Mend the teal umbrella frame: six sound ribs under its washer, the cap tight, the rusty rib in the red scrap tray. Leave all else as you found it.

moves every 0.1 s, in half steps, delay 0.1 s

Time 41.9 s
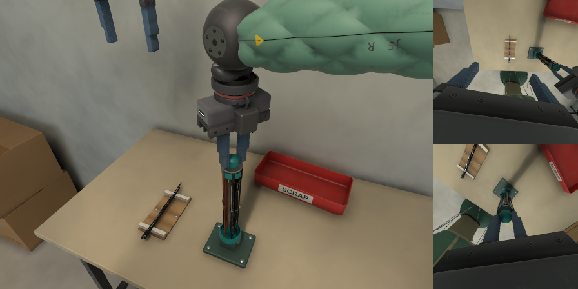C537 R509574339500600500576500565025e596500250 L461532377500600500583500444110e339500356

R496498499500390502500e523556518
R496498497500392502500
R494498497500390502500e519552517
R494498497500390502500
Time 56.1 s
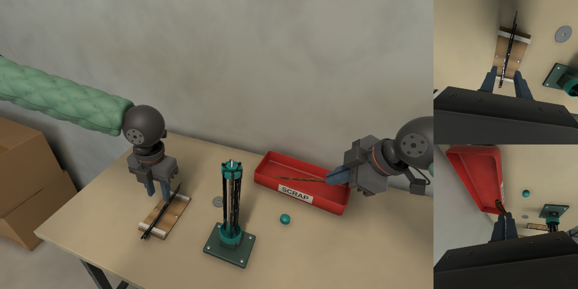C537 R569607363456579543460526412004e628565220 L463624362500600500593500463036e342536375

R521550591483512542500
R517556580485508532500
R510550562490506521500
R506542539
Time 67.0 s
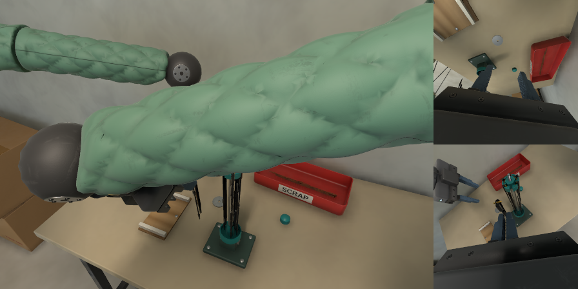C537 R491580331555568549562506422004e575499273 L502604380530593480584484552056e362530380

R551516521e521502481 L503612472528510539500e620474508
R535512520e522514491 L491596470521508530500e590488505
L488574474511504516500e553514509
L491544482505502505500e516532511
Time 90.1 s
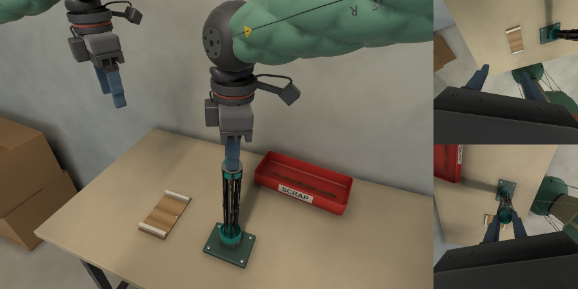C537 R509574339500600499487499401025e576474243 L449556368500600500560500420070e327529364

R502504500500564498500
R502504498502526500500
hold
hold
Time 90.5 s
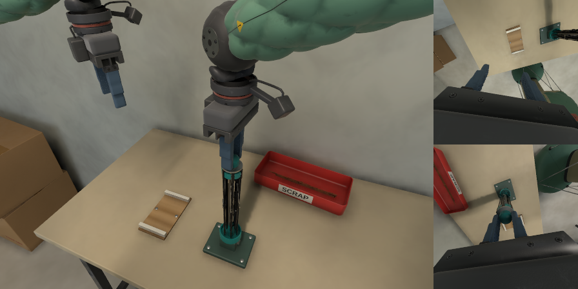C537 R509574339499600500451499413025e572470242 L449556368500600500560500420070e327529364

R501500496
hold
R501500496500500500500
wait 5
R501500496500494500510
R500502498500458498500
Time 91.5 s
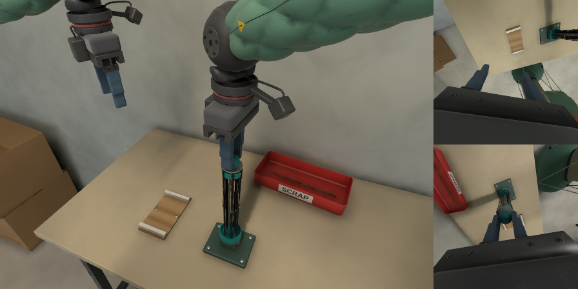C537 R509574339499600500451500413025e572470241 L449556368500600500560500420070e327529364

R502504498500418498500
R504504499500398500500
R502502498500392500500
R500500498500394500500e548560518
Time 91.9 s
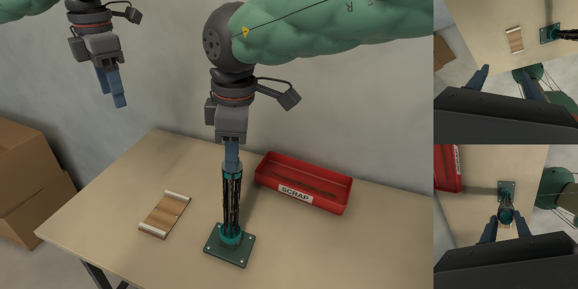C537 R509575339500600500508500400035e583481245 L449556368500600500560500420070e327529364

R498500498500394500500
R499500496500394500500
R501500496500394500500e538556516
R500500498500394500500
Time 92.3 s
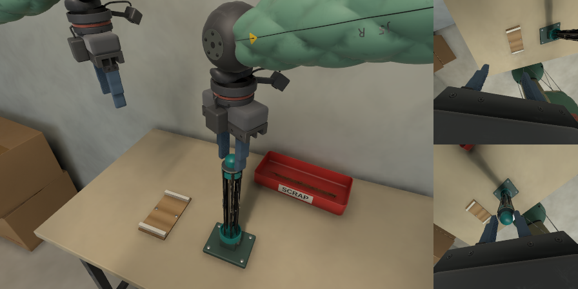C537 R509575339500600500576500435035e591493248 L449556368500600500560500420070e327529364

R500500498500396500500e530552517
R501500496500396502500
R501500496500392502500e526552515
R500502498500392500500
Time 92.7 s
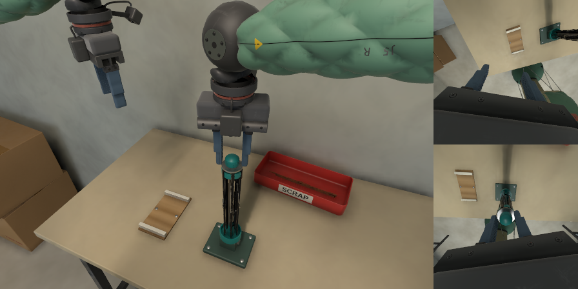C537 R509575339500600500600500496035e596501250 L449556368500600500560500420070e327529364

R500500498502394500500
R500500498502396500500e518548515
R501500496500396500500
R499500496500394500500e513544516
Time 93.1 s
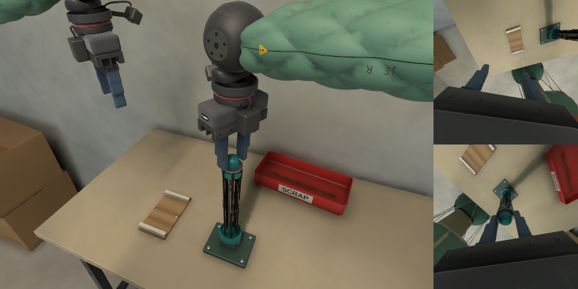C537 R509575339500600500566500575035e601514254 L449556368500600500560500420070e327529364

R500502498500394500500
R500500498500392500500e512544514
R500500498500394500500
R501500496500394500500e508540513
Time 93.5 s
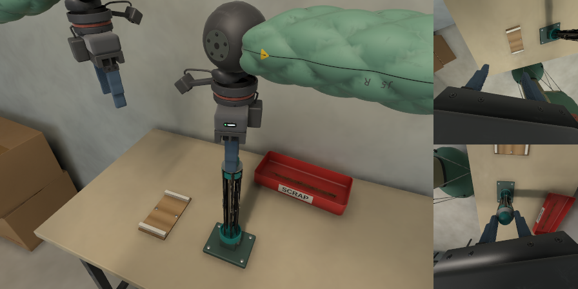C537 R509575339500600500494500600035e603523256 L449556368500600500560500420070e327529364

R501500496500394500500
R500500498500394500500
R500500498500396500500e506538513
R500500498500392500500
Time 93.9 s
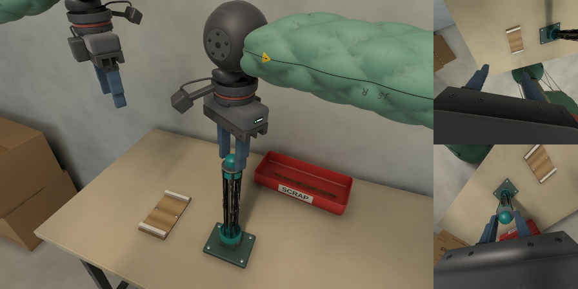C537 R509575339500600500433500574035e605529258 L449556368500600500560500420070e327529364

R501500496500394500500e504534511
R501502496500394500500
R501500496500392500500
R498500498500392500500e502534512
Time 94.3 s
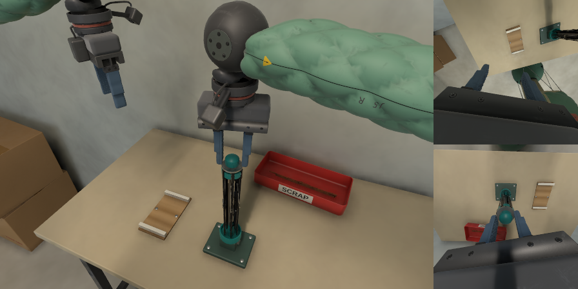C537 R509575339500600500400500496035e606538261 L449556368500600500560500420070e327529364

R500498498500406500465
R500500498500482500500
R501500496500558500500
R501500496502598500500e498468489
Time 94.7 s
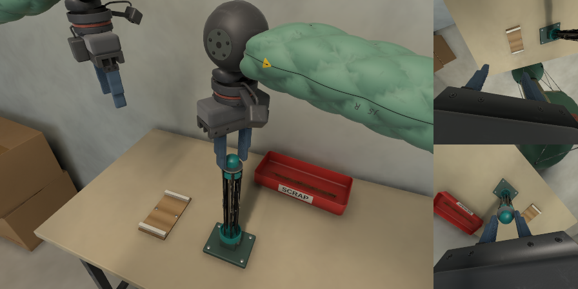C537 R509575339500600499408499461025e606540262 L449556368500600500560500420070e327529364

R501500496500606500500
R501500496500606500500
R501500496500608500500e493464491
R501500496500608500500
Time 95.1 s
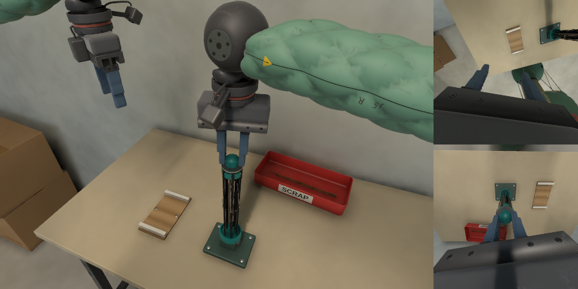C537 R509575339499600500406499535025e605532259 L449556368500600500560500420070e327529364

R499500496500608500500
R498500498500606500500e491464492
R498500498500606500500
R498500498500606500500e489462492
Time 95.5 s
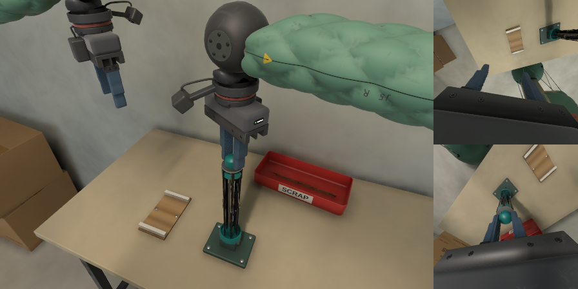C537 R509575339500600500450500587024e604527257 L449556368500600500560500420070e327529364

R498500498500606500500
R498500500500606500500e487460492
R498500500500606500500
R498500500500606500500e483458491
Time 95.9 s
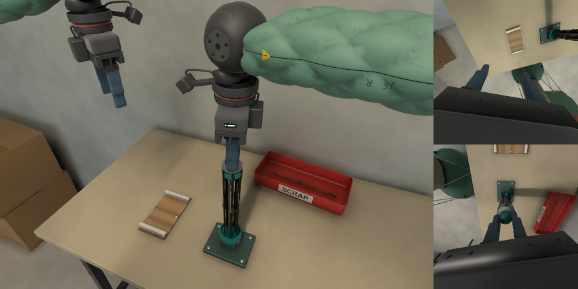C537 R509575339500600500534500594024e602516254 L449556368500600500560500420070e327529364

R498500502500608500500
R498500502502604500500
R498500502502606500500e482454489
R500500502502604500500
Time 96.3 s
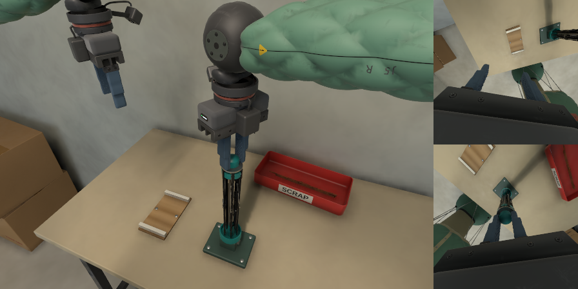C537 R509575339500600499586501550024e599509252 L449556368500600500560500420070e327529364

R500500502502606498500
R500500502502608498500e471450489
R500500502502606500500
R502500502500608498500e465446490
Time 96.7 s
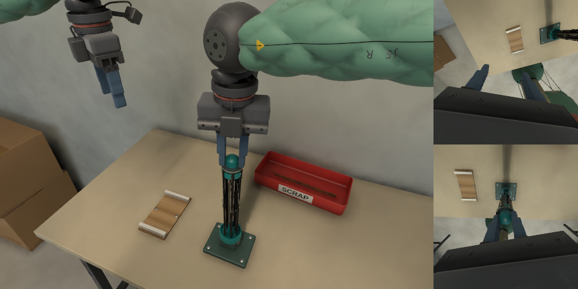C537 R509575339499600499597500476024e595499249 L449556368500600500560500420070e327529364

R502500502500604498500
R502500502500606498500
R502500502500606498500e455442490
R502500500500606498500
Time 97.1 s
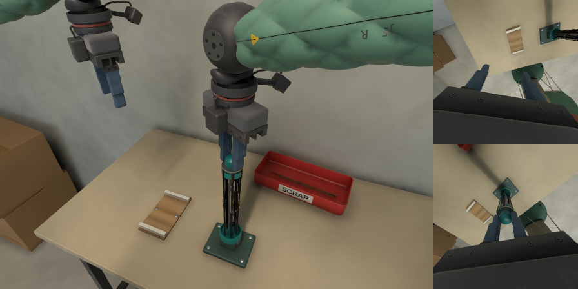C537 R509575339499600500552500414024e588488246 L449556368500600500560500420070e327529364

R502500500500608498500
R502500500500606500500e443442490
R502500500500600500500
R502500498498564500500
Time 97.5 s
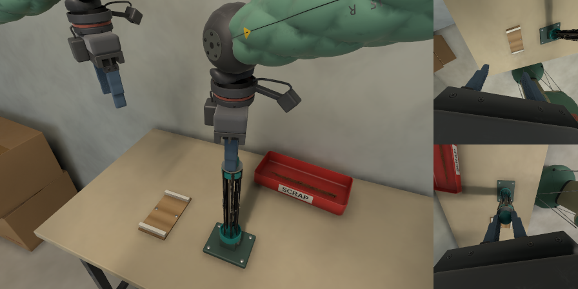C537 R509575339499600500467500405024e574472242 L449556368500600500560500420070e327529364

hold
R502500498
R502500498500500500500
hold
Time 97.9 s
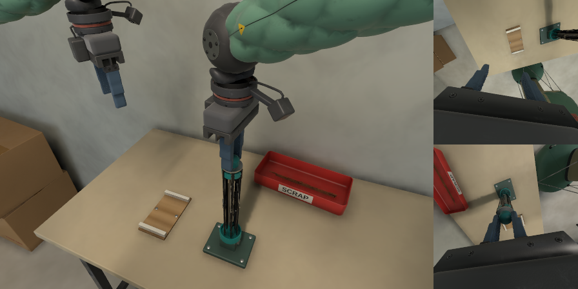C537 R509575339500600500450500413024e573471242 L449556368500600500560500420070e327529364

hold
R502500498500456500511
R502500498500412500500
R502500498500392500500
R500500498500394500500
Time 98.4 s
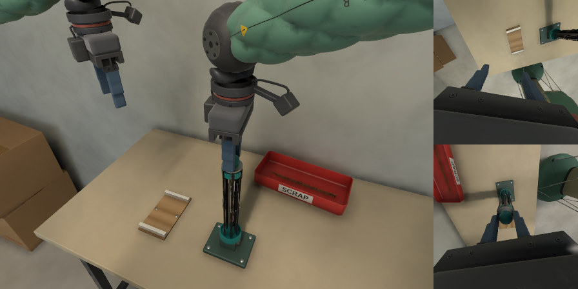C537 R509575339500600500488500401035e581479244 L449556368500600500560500420070e327528364

R498500498500394500500e546558518
R501500496502394500500
R501500496502394500500
R501500496500392500500e535558518
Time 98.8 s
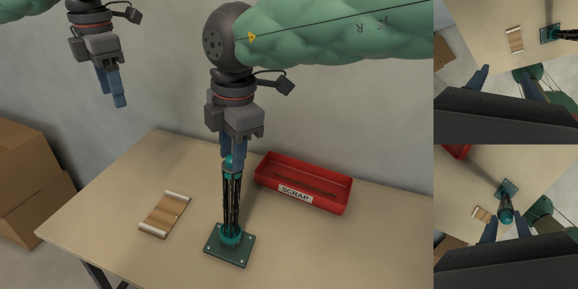C537 R509575339500600500562500422035e590491247 L449556368500600500560500420070e327529364

R500500498500396500500
R500500498500396500500
R500500498500394500500e525552518
R500500498500394500500
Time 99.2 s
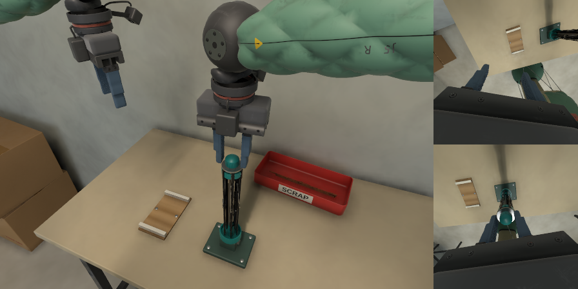C537 R509575339500600500599500487035e596502250 L449556368500600500560500420070e327529364

R501500496500394500500e522548516
R501502496500394500500
R500500498500396500500e518546515
R500500498500392500500
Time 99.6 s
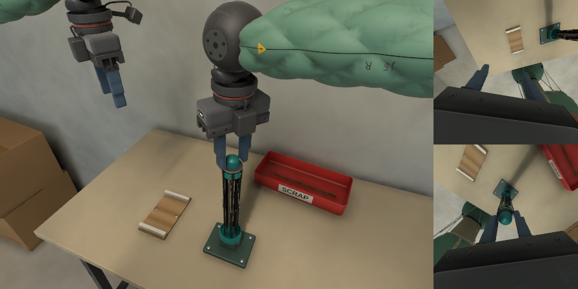C537 R509575339500600500585500552035e599509253 L449556368500600500560500420070e327528364

R500500498500392500500e516546513
R501500496500394500500
R501500496500392500500e512544514
R501500496500394500500
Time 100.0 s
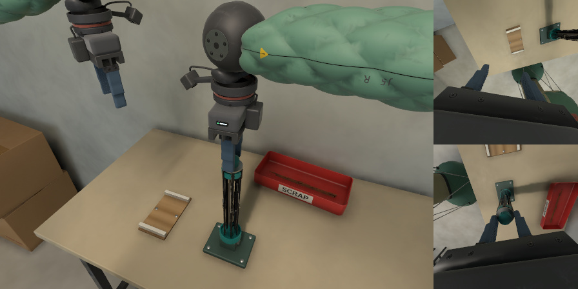C537 R509575339500600500523500597035e602519255 L449556368500600500560500420070e327529364

R498500498500394500500e508540513
R500502498500396500500
R500500498500394500500e506540513
R501500496500392500500
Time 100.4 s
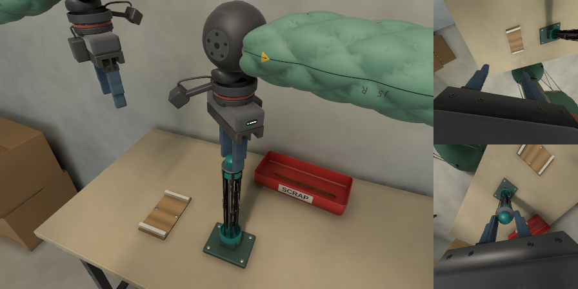C537 R509575339500600500441500581035e605529258 L449556368500600500560500420070e327529364

R501500496500392500500e504536513
R500500498500392500500
R500500498500394500500
R500500498500394500500e502534512
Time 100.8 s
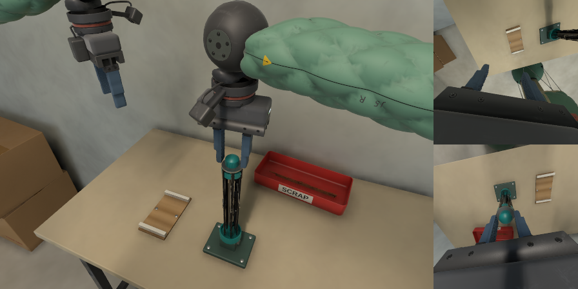C537 R509575339500600500403500524035e606535260 L449556368500600500560500420070e327529364

R501500496500394500500
R499498496500408500465
R501502496500480500500
R500500498500560500500e499480494
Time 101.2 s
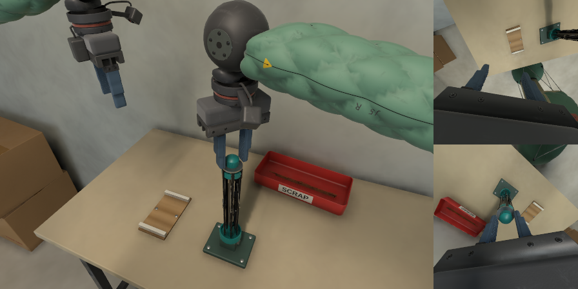C537 R509575339500600500412499452035e606542263 L449556368500600500560500420070e326529364

R502500498500598500500
R500500498500608500500
R500500498500608500500e495466491
R500500498500608500500
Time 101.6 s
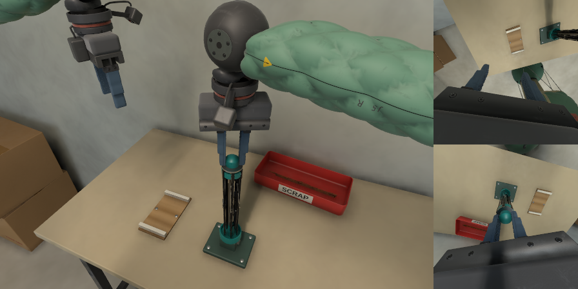C537 R509575339499600500400499507024e606537261 L449556368500600500560500420070e327529364

R500500498500604500500
R500500498500606500500e493464491
R498500498500608500500
R498500498500608500500e491460490
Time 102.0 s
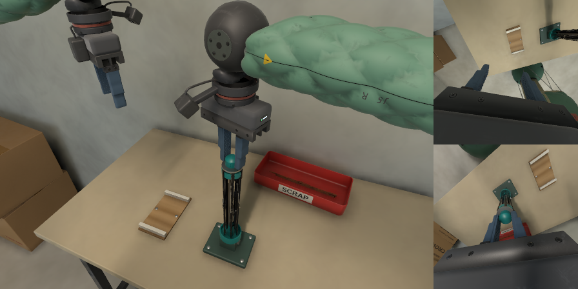C537 R509575339500600500442500581024e605527258 L449556368500600500560500420070e327529364

R498500498500606500500
R498500500500608500500
R498500500500606500500e487460492
R498500500500606500500
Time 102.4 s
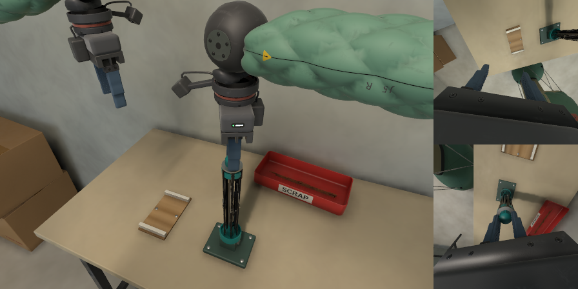C537 R509575339500600500516500599024e603519255 L449556368500600500560500420070e326529364

R498500500500606500500e483458491
R498500500500604500500
R498500502500606500500e481456491
R500500502500604500500
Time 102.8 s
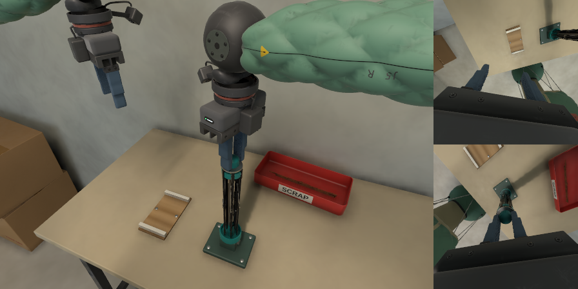C537 R509575339500600500581500559024e600510252 L449556368500600500560500420070e327529364

R500500502500608500500e479454490
R500500502500608500500
R500502502500606500500e473452491
R500502502502606500500
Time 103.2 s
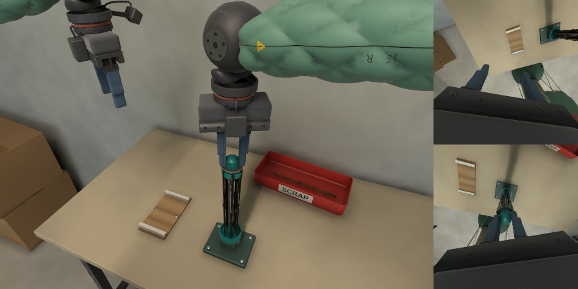C537 R509575339500600499599500485024e595499250 L449556368500600500560500420070e327529364

R500502502502606498500
R502502502502604498500e465448490
R502502502500606498500
R502502500500606498500
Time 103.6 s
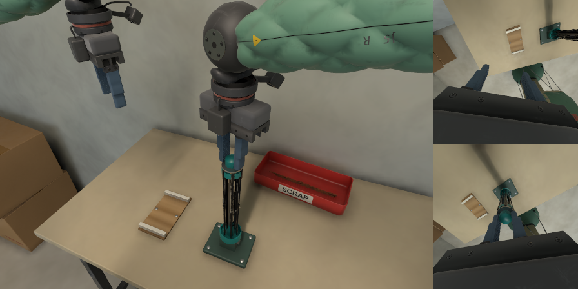C537 R509575339499600499560500420024e588489247 L449556368500600500560500420070e327529364

R502502500500608498500e455444488
R502502500500606498500
R502502500500606498500
R502502500500598498500e442444492
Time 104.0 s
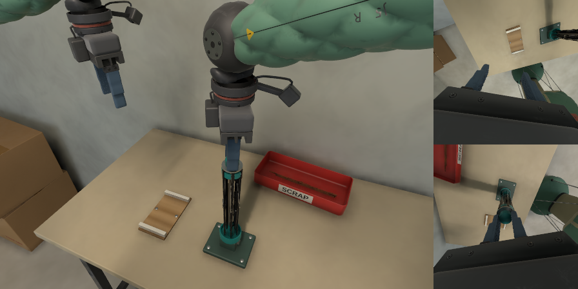C537 R509575339499600500496500400024e582480244 L449556368500600500560500420070e327529364

R502502498500560498500
R502502498500522498500
hold
R502502498500500500500
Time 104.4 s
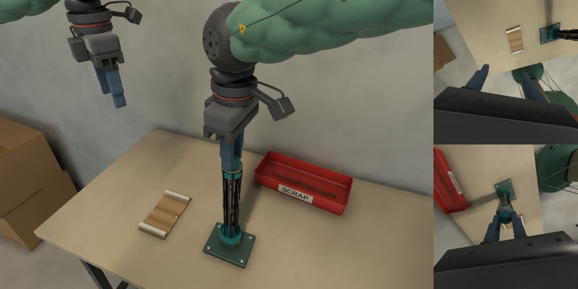C537 R509575339500600500450500413024e574472242 L449556368500600500560500420070e327529364

hold
R500500498
hold
hold
hold
R500500498500500500500
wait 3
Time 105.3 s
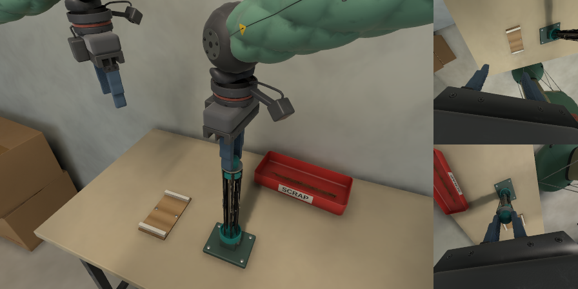C537 R509575339500600500450500414024e574472242 L449556368500600500560500420070e327529364

R500500498500492500511
R500500498500454500500
R502502498498414500500
R502502498500394500500
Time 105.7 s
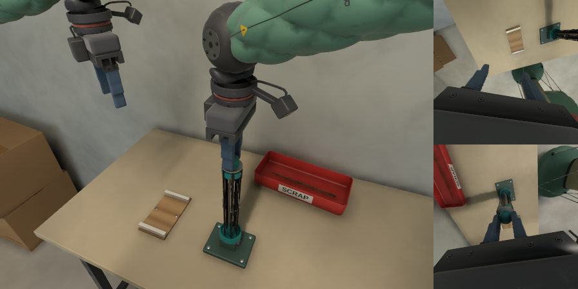C537 R509575339500600500478500402035e579477243 L449556368500600500560500420070e327529364

R500502498500392500500
R499500496500392500500e543558519
R498500498500394500500
R500500498500396500500
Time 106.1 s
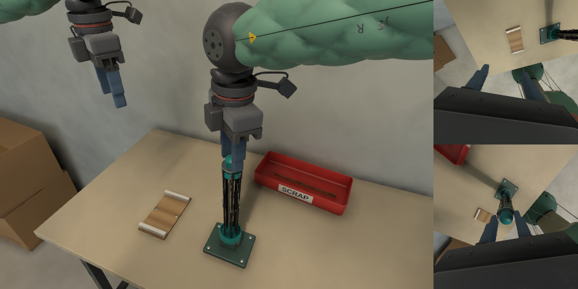C537 R509575339500600500554500416035e589489247 L449556368500600500560500420070e327529364

R503500496500396500500e534556516
R501500496502392500500
R501500496502394500500
R500502498500394500500e525552518
